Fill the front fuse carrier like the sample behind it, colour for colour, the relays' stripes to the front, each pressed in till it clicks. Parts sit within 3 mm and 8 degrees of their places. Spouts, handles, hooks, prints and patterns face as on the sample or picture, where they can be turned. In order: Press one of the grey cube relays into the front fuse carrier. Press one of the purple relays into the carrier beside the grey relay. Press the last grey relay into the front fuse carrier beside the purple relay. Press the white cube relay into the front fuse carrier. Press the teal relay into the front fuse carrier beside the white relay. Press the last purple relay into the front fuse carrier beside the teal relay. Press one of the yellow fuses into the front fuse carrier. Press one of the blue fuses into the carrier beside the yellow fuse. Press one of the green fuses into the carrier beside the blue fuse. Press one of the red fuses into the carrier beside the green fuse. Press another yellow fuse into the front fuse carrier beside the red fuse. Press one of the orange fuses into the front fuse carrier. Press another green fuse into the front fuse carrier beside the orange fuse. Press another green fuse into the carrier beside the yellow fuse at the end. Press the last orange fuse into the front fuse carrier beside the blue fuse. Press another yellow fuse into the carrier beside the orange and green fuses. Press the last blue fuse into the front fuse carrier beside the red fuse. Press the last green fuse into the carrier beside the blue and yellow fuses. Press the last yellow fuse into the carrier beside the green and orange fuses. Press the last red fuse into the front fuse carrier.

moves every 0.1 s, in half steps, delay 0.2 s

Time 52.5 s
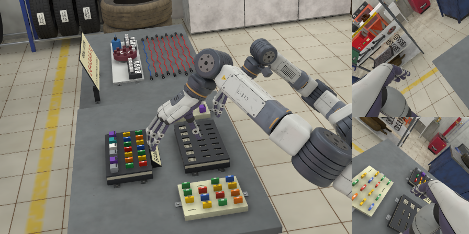C529 R533700614500600500401500486096t515488623i521606624m504606625r487607622l472604602e612707643 L487660512500600500599500514096t515512623i521394624m504394625r487393622l472396602e564645460

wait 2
Ri501500500r500489501l500498501
Ri502500500m501500500r500458494l502476507
Ri502500500m502500500r502437467l506446496
Rm502500500r503451448l507440468
Rl505463455
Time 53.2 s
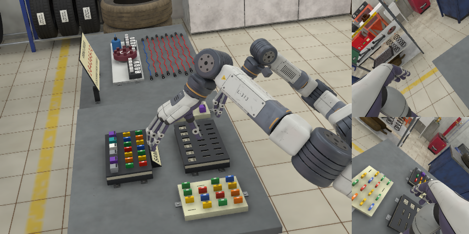C529 R533700614500600500401500486096t515488623i523605624m505606625r488561612l474575609e612707643 L487660512500600500599500514096t515512623i521394624m504394625r487393622l472396602e564645460

Rl501490466
Rl500500486
Rt500501500i500499500m500499500r500500495l500501494
Rt500512501i500485501m500488500 L504500492
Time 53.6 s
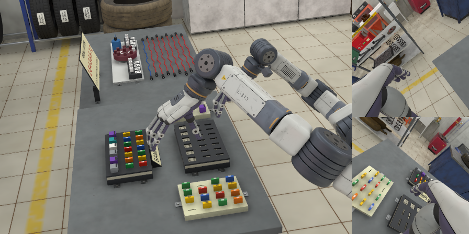C529 R533700614500600500401500486096t515488623i523605624m506606625r490540570l478538563e612707643 L487660512500600500599500514096t515512623i521394624m504394625r487393622l472396602e564645460

L510500477
Rt500514501i501487500m500488500 L521500453
Rt500512500i501489500m500488500 L531500427
Rt500513500i500488500m500488500 L539500405
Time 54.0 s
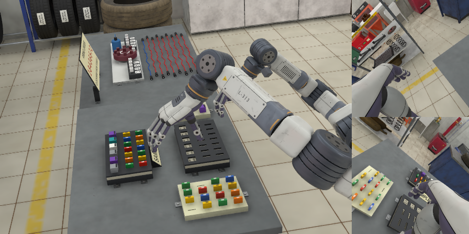C529 R533700614500600500401500486073t515503625i524589625m506592625r490540566l479539560e612707643 L490660507500600500599500514096t515512623i521394624m504394625r487393622l472396602e564644453

Rt500512500i500488500m500488500 L543500397e520492377
Rt500511500i500494500m500488500 L546500394e528496381
Rt500509500i500495500m500495500 L546498397e532502390
Rt500502500i500496500m500495500 L546500397e535508396
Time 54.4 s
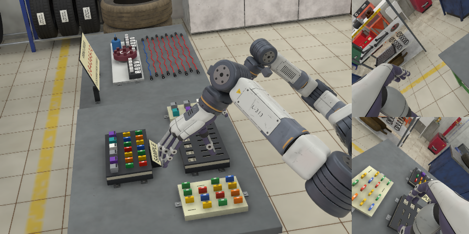C529 R533700614500600500401500486046t515516625i524576625m506578625r490540566l479539560e612707643 L497660489499600500599501514096t515512623i521394624m504394625r487393622l472396602e567643429

Rt500502500m500497500 L545500395e540512402
Rt501513498i499493499m500492498r500501498l500500499 L545500395e545514405
Rt500501500i500499500m500499500r500501500 L545500395
Rt500498500i500501500 L546498397
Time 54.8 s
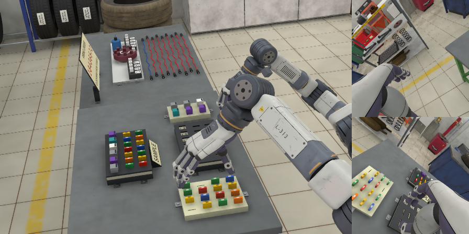C529 R533700614500600500401500486029t516526624i523570625m506570624r490540565l478539559e612707643 L507660466499600500599501514096t515512623i521394624m504394625r487393622l472396602e575646409

Rr500500501 L545500395
Rl501500501 L545500395
L545500395e562526430
L546500394e566526435
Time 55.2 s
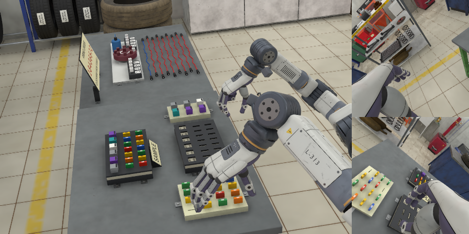C529 R533700614500600500401500486036t515521624i524572625m506573625r490541566l479539559e612707643 L515660448499600500599501514096t515512623i521394624m504394625r487393622l472396602e585651392

L547500396
L544500398
L542500402
L535500419
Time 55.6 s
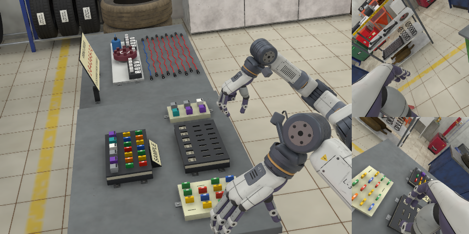C529 R533700614500600500401500486036t515521624i524572625m506573625r490540566l479539560e612707643 L525660425499600500599501514096t515512623i521394624m504394625r487393622l472396602e598657380

L525500442
L514500469
L506500488
hold
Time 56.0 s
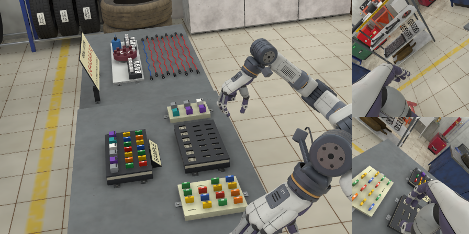C529 R534700614500600500401500486036t515521624i524572625m506573625r490540566l479539560e612707643 L530660414500600500599500514096t515512623i521394624m504394625r487393622l472396602e605662375

hold
hold
R500498500 L500498500
R500490500e500490500 L500490500e503484500
R500474500e500474500 L500474500e504470499
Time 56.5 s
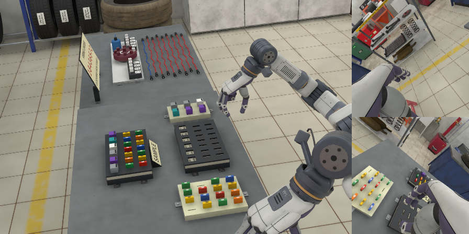C529 R533700614500600500401500486036t515521624i524572625m506573625r490540566l479539560e612707643 L530660414500600500599500514096t515512623i521394624m504394625r487393622l472396602e605662375

R500458500e500458500 L500458500e503456500
R500446500e497448500 L500446500e498450504
R500446500e496450501 L500446500e497450502
R500450500e498452501 L500448500e498450501
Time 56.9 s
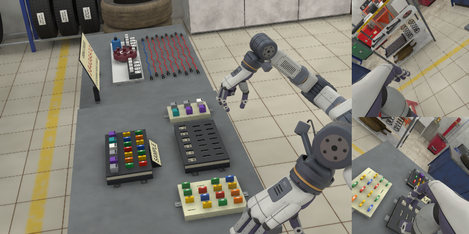C529 R533693614500600500401500486036t515521624i524572625m506573625r490540566l479539560e612700643 L530653414500600500599500514096t515512623i521394624m504394625r487393622l472396602e605654375

R500454500e500454500 L500454500e500454500
R500454500e500454500 L500454500e500454500
R500452500e500454500 L500454500e500454500
R500460500e503458500 L500460500e502456499
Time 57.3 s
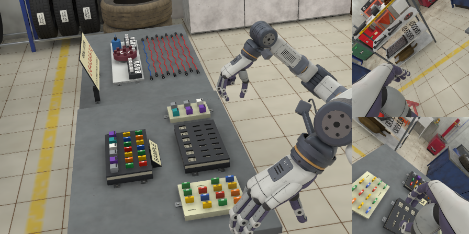C529 R533683614500600500401500486036t515521624i524572625m506573625r490540566l479539560e611691643 L530643414500600500599500514096t515512623i521394624m504394625r487393622l472396602e605645375

R500476500e507470499 L500474500e503468495
hold
R500498500
hold
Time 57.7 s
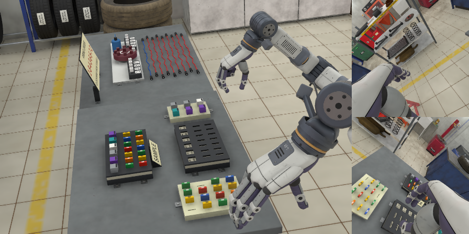C529 R533677614500600500401500486036t515521624i524572625m506573625r490540566l479539560e612684643 L530637414500600500599500514096t515512623i521394624m504394625r487393622l472396602e605638374

hold
hold
L500500500
B500495499
B500484496
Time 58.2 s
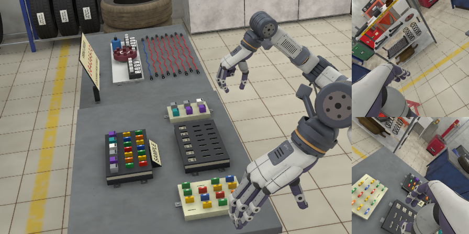C529 R533677614500600500401500486036t515521624i524572625m506573625r490540566l479539560e612684643 L530637414500600500599500514096t515512623i521394624m504394625r487393622l472396602e605638374

B500471494
B500460491
B501450489
B502443487
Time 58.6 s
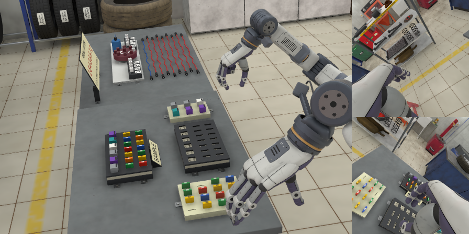C529 R534677623500600501401500487036t515521624i524572625m506573625r490540566l479539560e613684655 L527638422500600501599500512096t515512623i521394624m504394625r487393622l472396602e602639386

B502437487
B502435486
B503436486
B504439486
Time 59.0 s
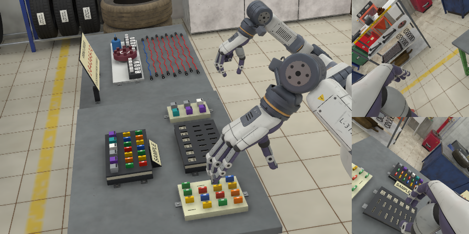C529 R534677657500600500400500492036t515521624i524572625m506573625r490540566l479539560e615684682 L519638457500600500600500508096t515512623i521394624m504394625r487393622l472396602e592638414

B504442487
B504450489
B504460491
B503470493
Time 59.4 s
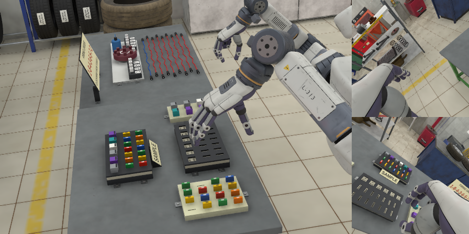C529 R535678687500600500400500496036t515521624i524572625m506573625r490540566l479539560e616684707 L512637488500600500600500504096t515512623i521394624m504394625r487393622l472396602e584638440

B502482496
B501493499
hold
hold
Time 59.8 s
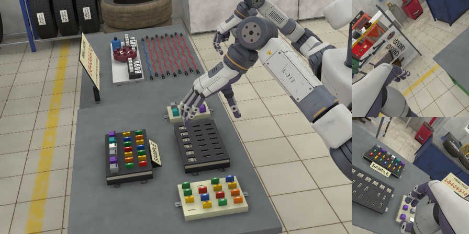C529 R536678697500600500400500497036t515521624i524572625m506573625r490540566l479539560e617684717 L510637499500600500600500503096t515512623i521394624m504394625r487393622l472396602e581638450

hold
hold
hold
hold
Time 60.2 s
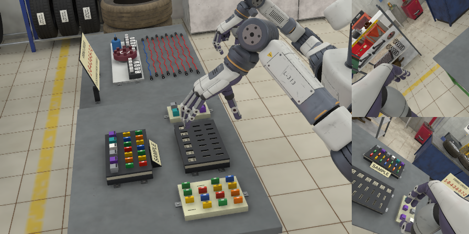C529 R536677696500600500400500497036t515521624i524572625m506573625r490540566l479539560e617684716 L510637497500600500600500503096t515512623i521394624m504394625r487393622l472396602e581638450

hold
hold
hold
hold
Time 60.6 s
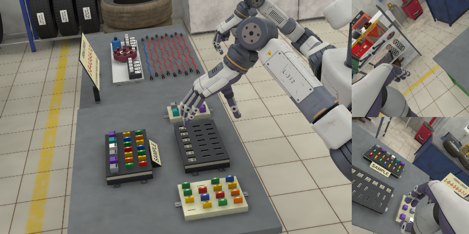C529 R536677696500600500400500497036t515521624i524572625m506573625r490540566l479539560e617684717 L510637497500600500600500503096t515512623i521394624m504394625r487393622l472396602e581638450

hold
R499500504
R494502511499500501500
R487504524497502503500
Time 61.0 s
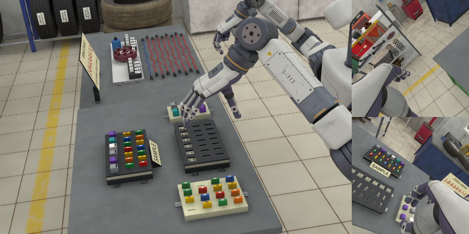C529 R536677697500600500400500497036t515521624i524572625m506573625r490540566l479539560e617684717 L510637498500600500600500503096t515512623i521394624m504394625r487393622l472396602e581638450

R480508540494502506500e494518497
R474512554491502506500e490524496
R469518565490504507500e486528494
R464528575491504508500e484530493
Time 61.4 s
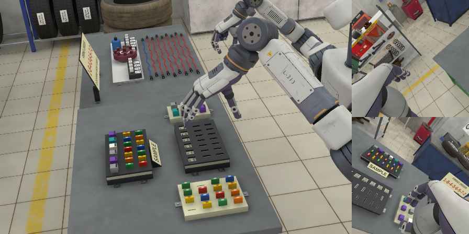C529 R533678702498600497400497498036t515521624i524572625m506573625r490540566l479539560e616687716 L510637497500600500600500503096t515512623i521394624m504394625r487393622l472396602e581639450

R460538582493504507500e482532493
R456550583493502507500e475534491
R452562585493502507500e466538489
R447574583494502506500e460540486
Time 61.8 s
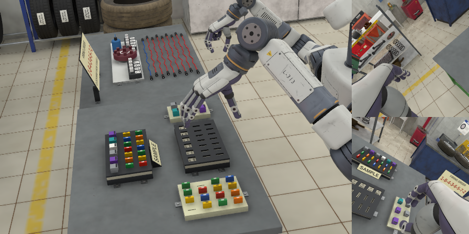C529 R525684716493599491400493501036t515521624i524572625m506573625r490540566l479539560e612693715 L510637498500600500600500503096t515512623i521394624m504394625r487393622l472396602e581638450

R445584578e455534486
R442590569499500501500e451530484
R440594556500496500500e446526483
R439596546504494499500e442522481
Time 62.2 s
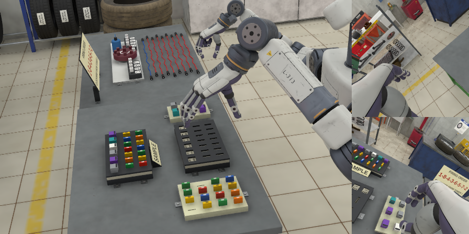C529 R513701734490599487400490501036t515521624i524572625m506573625r490540566l479539560e604699712 L510637498500600500600500503096t515512623i521394624m504394625r487393622l472396602e581638450

R439594535507494496500e442516481
R442586527510492496500e442510481
R448578518510492496500
R453568513511490494500
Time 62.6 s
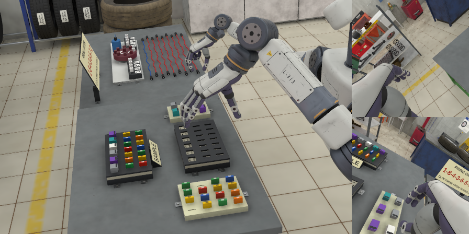C529 R503717741493599488400493497036t515521624i524572625m506573625r490540566l479539560e592702709 L510637498500600500600500503096t515512623i521394624m504394625r487393622l472396602e581638450

R459558510511490494500
R465546507511492494500
R472534503510494496500
R479524501508494497500
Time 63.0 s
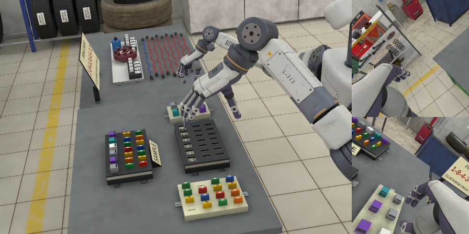C529 R494731744498600496401498490036t515521624i524572625m506573625r490540566l479539560e582702705 L510637498500600500600500503096t515512623i521394624m504394625r487393622l472396602e581638450

R487516501506496497500
R493508501
hold
hold
